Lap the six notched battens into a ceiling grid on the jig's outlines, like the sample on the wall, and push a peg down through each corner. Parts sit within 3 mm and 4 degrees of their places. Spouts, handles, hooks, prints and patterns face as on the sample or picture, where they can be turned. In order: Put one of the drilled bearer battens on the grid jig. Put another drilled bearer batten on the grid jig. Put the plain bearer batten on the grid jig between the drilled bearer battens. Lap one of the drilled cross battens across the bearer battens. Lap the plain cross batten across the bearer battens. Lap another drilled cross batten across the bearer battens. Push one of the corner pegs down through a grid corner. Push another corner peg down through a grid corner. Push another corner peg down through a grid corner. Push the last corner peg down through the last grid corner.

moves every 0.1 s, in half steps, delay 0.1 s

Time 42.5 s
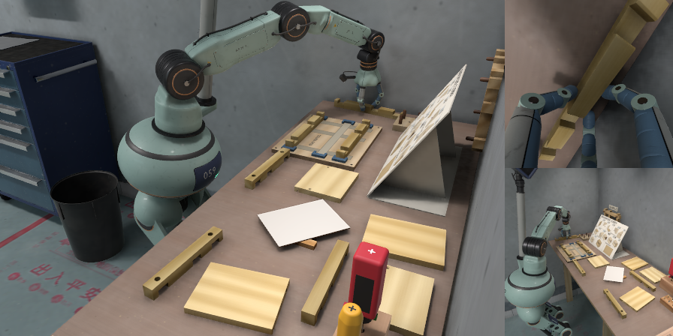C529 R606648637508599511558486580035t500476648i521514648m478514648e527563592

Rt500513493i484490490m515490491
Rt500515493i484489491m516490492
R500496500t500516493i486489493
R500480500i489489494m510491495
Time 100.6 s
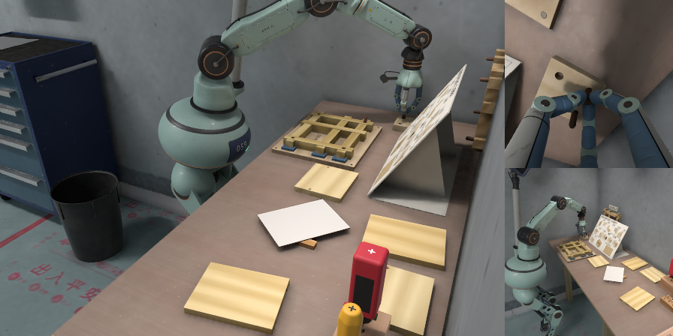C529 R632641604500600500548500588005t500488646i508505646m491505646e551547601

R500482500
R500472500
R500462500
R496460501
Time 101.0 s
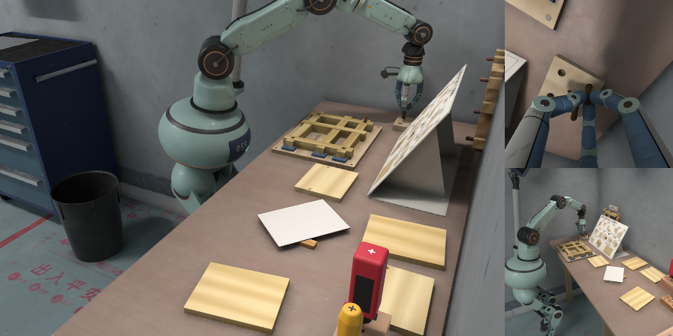C529 R632635604500600500548500588005t500488646i508505646m491505646e549545601

R488460501
R463464501
R434468501
R413476501
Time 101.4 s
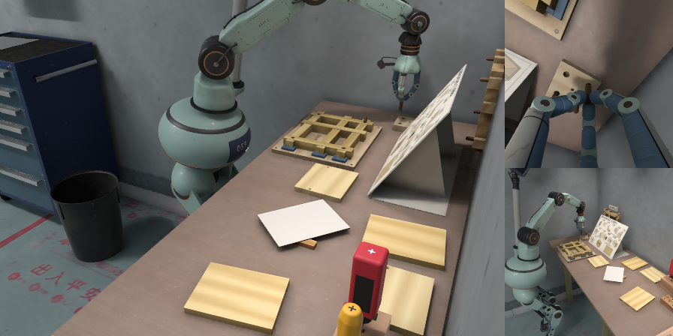C529 R623627604500600500548500588005t500488646i508505646m491505646e542534601

R404486501
R401492502
R401494502
R399496503
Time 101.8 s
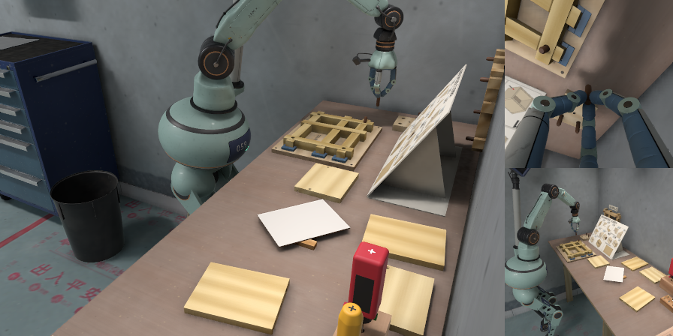C529 R602625605501600500548500588005t500488646i508505646m491505646e527519600

R399500503
R399500503
R401500502
R398504501
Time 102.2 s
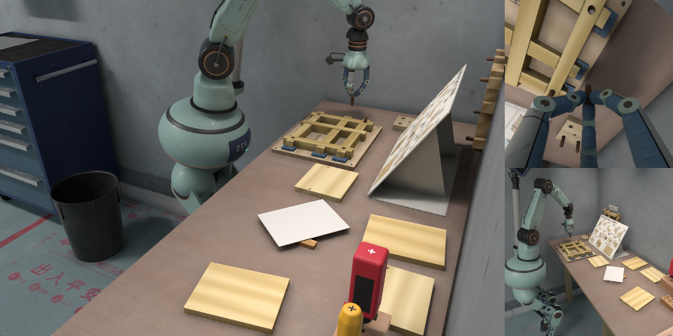C529 R579625605501600500548500588005t500488646i508505646m491505646e511509599

R402506501
R413508502
R430512502
R452516499
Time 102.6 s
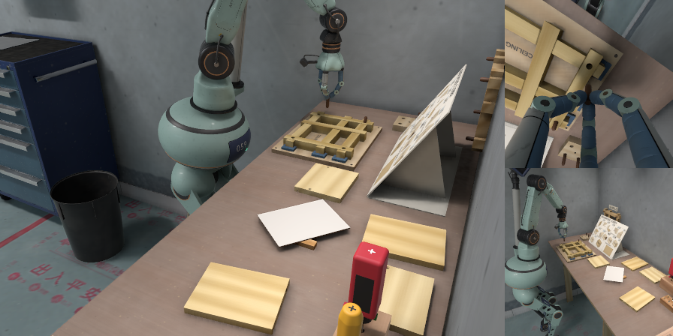C529 R560627606501600500548500588005t500488646i508505646m491505646e499504598

R471516500
R487510500
hold
hold
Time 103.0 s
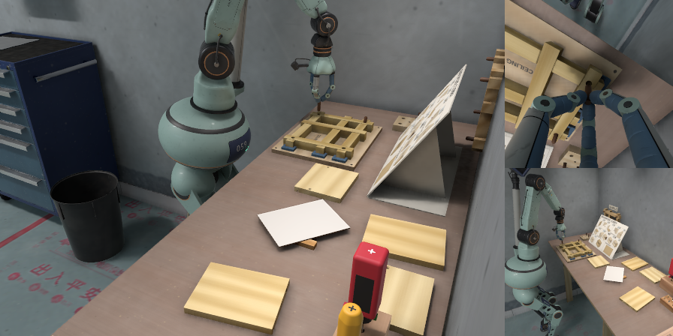C529 R556630606500600500548500588005t500488646i508505646m491505646e498504598

hold
R501508502
R501516502
R501518502
R500514500
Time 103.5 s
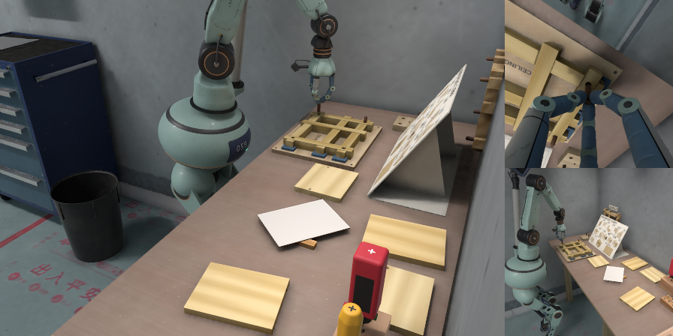C529 R556632606500600500548500588005t500488646i508505646m491505646e500504598

R500510500
R500508500
R500506500
hold
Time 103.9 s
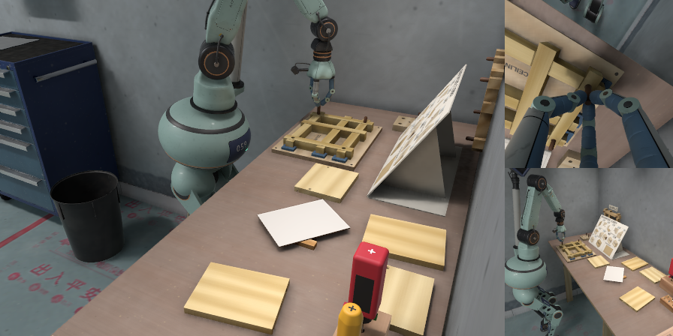C529 R556634606500600500548500588005t500488646i508505646m491505646e501505598

hold
R500516500t500520489i475486480m525485480
R500528500t500521487i473485478m527484478
R500534500
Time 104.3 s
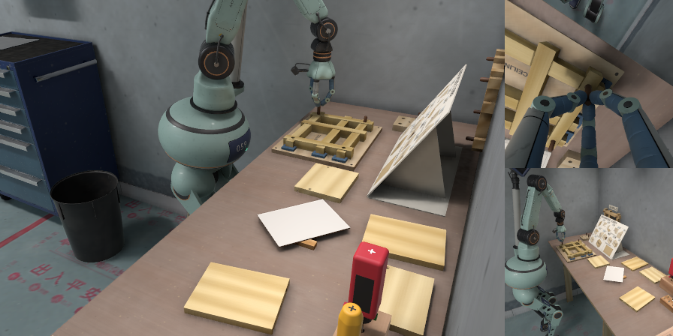C529 R556635606500600500548500588004t500489646i508504646m491505646e503505598

R498536501
R498538501
R498540501
R498534501
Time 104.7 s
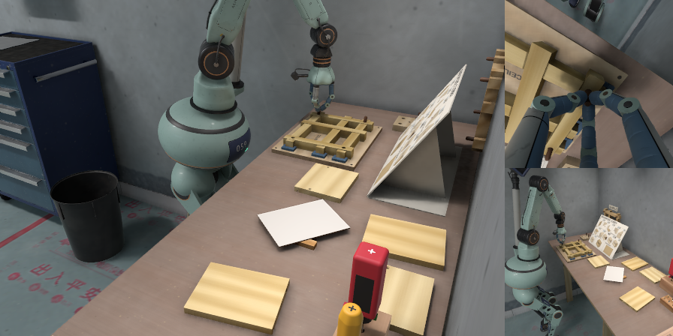C529 R556640606500600500548500588004t500489645i508504645m491505646e507507598

R498524501
hold
hold
R498512501t500511494i486492491m515492491
R496502501t500501500i499500500m501500500
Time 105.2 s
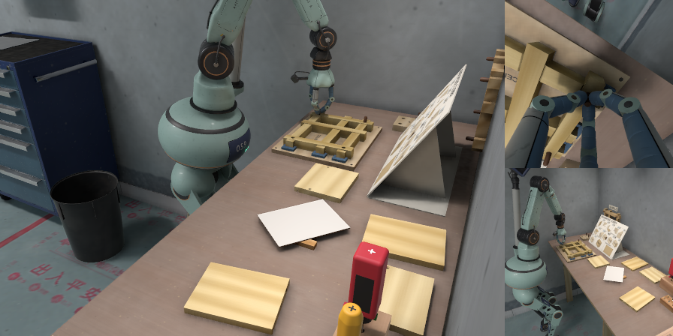C529 R556641606501600500548500588004t500489645i508504645m491505645e507507598

R496500501t500498500i501501500m499501500
R498496501t500496500i503502500m497502500
R498480501t500491500i509505500m492504500
R504464499t500491501i510505501m491505500
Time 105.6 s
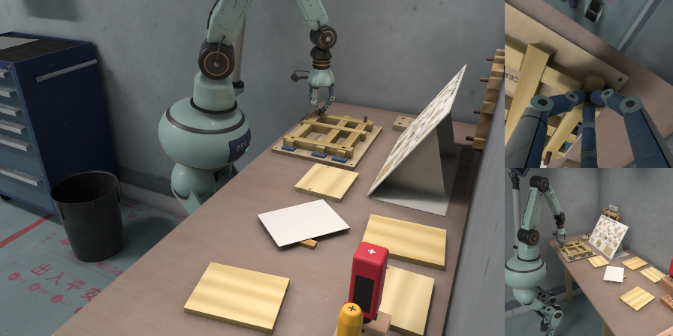C529 R556640606500600500548500588011t500485645i510506645m488507646e505506598

R529460498500502500500t500495501i507504501m494504500
R561464495500506500500
R585476492501508502500
R599488490500508500500
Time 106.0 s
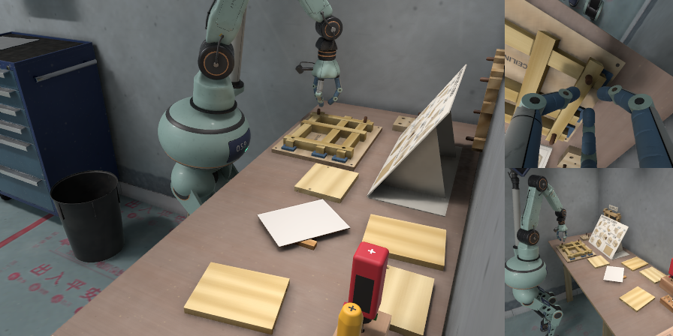C529 R565631605500600500551500586028t500478646i518511646m481511646e507507598

R602494491500508500500
R604496491500510500500
R604500491499510498500
R604502491499510498500
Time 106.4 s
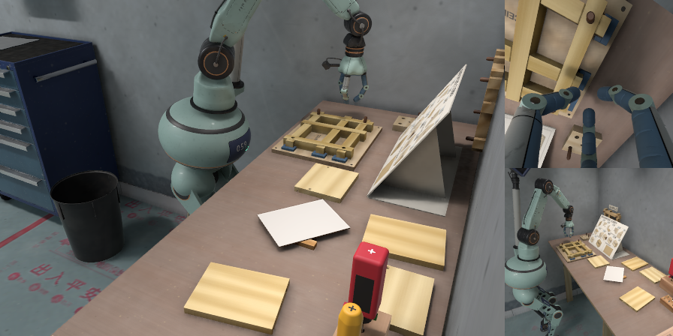C529 R588630603499600500557500582028t500478646i519511646m481511646e522515598

R604502491499508498500
R604502491499508498500
R604502491499510498500
R605502490499510498500
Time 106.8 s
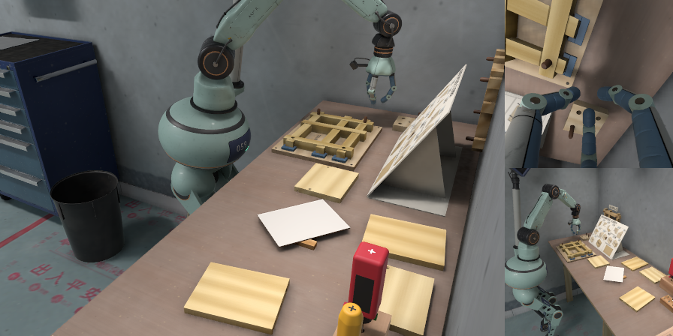C529 R610630601499600500562501578028t500478646i519511646m481511646e537528599

R604504491499508498500
R602508491499508498500
R591510492499508496500
R577514494499506496500
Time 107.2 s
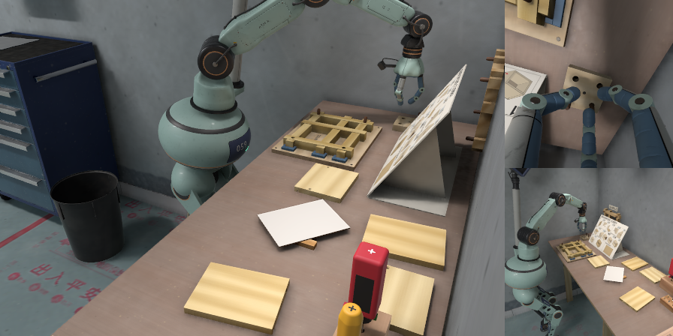C529 R633631599499600500567501574028t500478646i519511646m481511646e551548599

R553516495499504498500
R530518497
R514510498501502498500
hold
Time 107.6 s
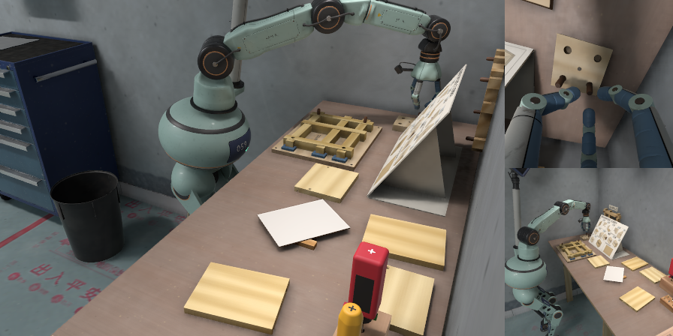C529 R643634598499600500569501572028t500478646i519511646m481511646e557561599

hold
hold
R501510502
R499520502
